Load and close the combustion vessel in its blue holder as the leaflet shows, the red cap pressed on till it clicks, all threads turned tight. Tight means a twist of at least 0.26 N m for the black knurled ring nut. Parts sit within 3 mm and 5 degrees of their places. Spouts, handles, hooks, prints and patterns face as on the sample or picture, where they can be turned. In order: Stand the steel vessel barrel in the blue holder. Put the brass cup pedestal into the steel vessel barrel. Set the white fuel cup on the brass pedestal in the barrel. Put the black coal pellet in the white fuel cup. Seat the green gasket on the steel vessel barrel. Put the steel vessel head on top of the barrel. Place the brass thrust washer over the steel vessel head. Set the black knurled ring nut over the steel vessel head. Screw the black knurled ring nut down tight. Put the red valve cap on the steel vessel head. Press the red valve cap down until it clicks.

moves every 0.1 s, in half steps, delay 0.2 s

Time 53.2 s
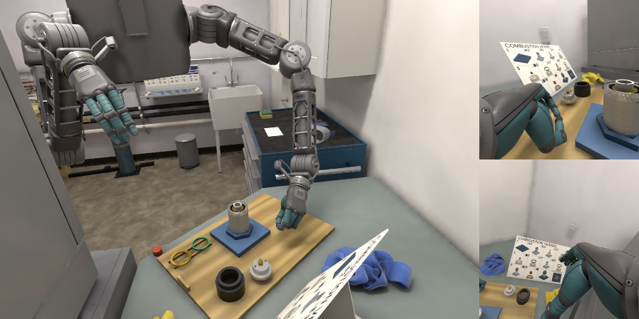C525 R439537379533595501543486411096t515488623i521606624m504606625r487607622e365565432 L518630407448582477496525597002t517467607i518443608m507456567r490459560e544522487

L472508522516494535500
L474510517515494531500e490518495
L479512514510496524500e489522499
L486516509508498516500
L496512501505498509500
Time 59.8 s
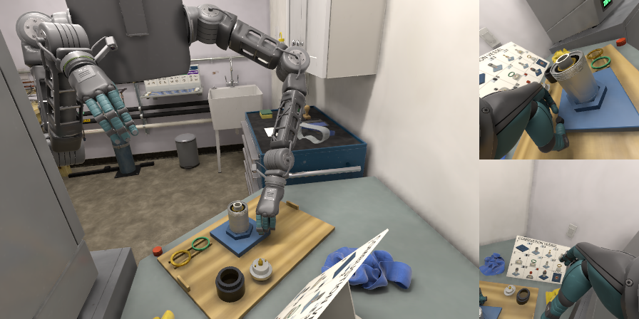C525 R439537379533595501543486411096t515488623i521606624m504606625r487607622e365565432 L510636412496600492536509593012t517472607i517434608m506457574r490460566e544527497

Lt500497500i501505500
Li501505500
Lt500498500i501505500
Lt500498500i500505500
Lt500501499i500501499
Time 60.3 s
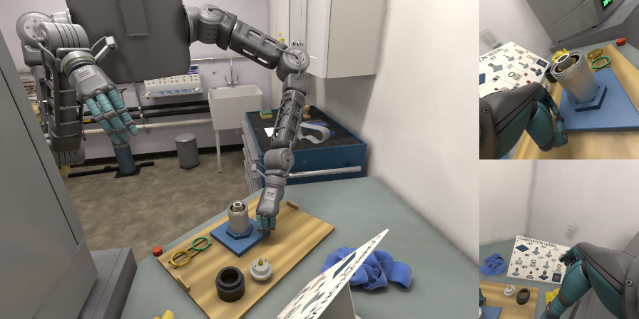C525 R439537379533595501543486411096t515488623i521606624m504606625r487607622e365565432 L510636412497600492536509593004t517467607i518440608m506457574r490460566e544527497

Lt500500499i500501499m500500498r500500498
hold
Lt500498499i500502499m500500497r500500498
Lr500499498
hold
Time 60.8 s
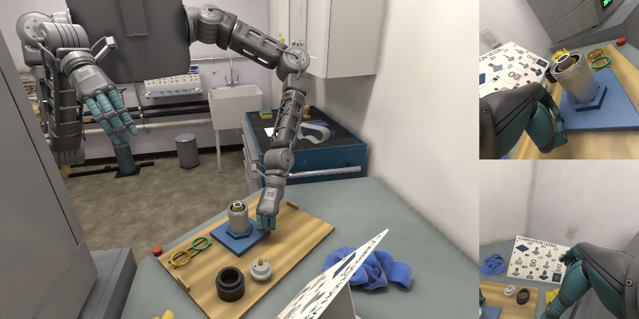C525 R439537379533595501543486411096t515488623i521606624m504606625r487607622e365565432 L510636412497600492536509593003t517468606i518442608m506457573r490460564e544527497

hold
L500490500
L500480500m500500499
L501466497500496500500
L499456498500490500500
